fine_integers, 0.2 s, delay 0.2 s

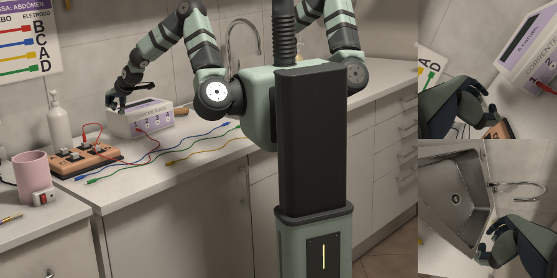R 543 -261 165, 9 -58 -81, 99 17 0, 12, tips 14 22 91, 15 57 91, 5 36 62, -9 33 55. L 513 446 127, 15 17 -98, -88 -42 -20, 12, tips 14 -22 90, 14 -57 92, 6 -36 62, -8 -34 55. Base. Camera -1279 609 614, 91 -25 -33, -29 -95 -8
54344,-26065,16470,16872,19973,-5481,1201,1442,2188,9053,1459,5660,9122,549,3639,6197,-862,3349,5533,51284,44635,12745,-24790,15428,-510,1191,1442,-2199,9027,1431,-5675,9159,555,-3624,6185,-834,-3379,5547,0,0,0

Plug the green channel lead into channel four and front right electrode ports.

54730,-24969,15041,17921,19194,-5811,1257,1487,2127,9037,1464,5648,9116,551,3649,6174,-862,3348,5512,49302,41208,12847,-22212,17238,2742,1183,1477,-2182,9014,1428,-5668,9163,557,-3663,6145,-836,-3378,5557,-3,3,-2
